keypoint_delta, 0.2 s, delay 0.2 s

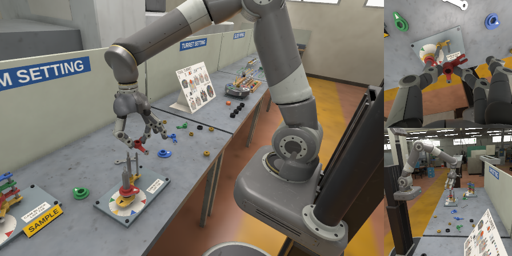R -156 416 609, 11 99 -6, 76 -4 65, 22, tips 0 -24 175, 30 95 176, 0 21 177, -30 95 176. Base. Camera 1482, 4 50 87, 100 -9 0

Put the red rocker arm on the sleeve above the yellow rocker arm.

R473505487501500509487501477t500516494i500500501m500476490r500500500 B500500500
